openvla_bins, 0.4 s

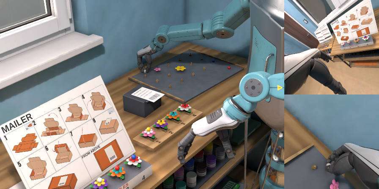R 15 -118 2152, 4 87 49, -76 -29 58, 6, tips 15 36 124, 24 56 126, 6 57 126. L 157 150 1108, 4 87 48, 100 -4 -1, 96, tips 15 12 123, 21 -106 124, 4 -106 125. Base. Camera 971, -4 -87 -49

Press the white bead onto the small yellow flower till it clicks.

129 117 104 128 128 128 0 128 128 128 128 128 128 128 128 128 128 128 128 128 128 128 255 128 128 128 128 128 128 128 128 128 128 128 128
